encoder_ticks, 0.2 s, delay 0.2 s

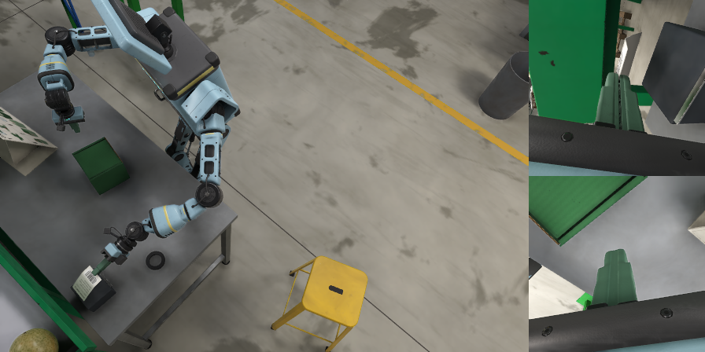R joints 108 30 -90 99 92 -92 3, 474 -115 232, 0 -1 -100, 91 -41 0, 0. L joints 70 55 -69 75 -10 -25 0, 704 464 171, 96 12 -26, -26 -4 -97, 0. Torso joints 481. Base. Camera 527 1043 1647, -35 -31 -88, -78 62 9
3278,2384,1029,3171,3095,1007,2083,0,2849,2671,1263,2905,1934,1761,2042,0,481,0,0,2048

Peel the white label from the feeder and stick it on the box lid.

3277,2392,1029,3182,3095,1007,2092,0,2813,2695,1278,3101,1930,1605,2039,0,481,0,0,2048
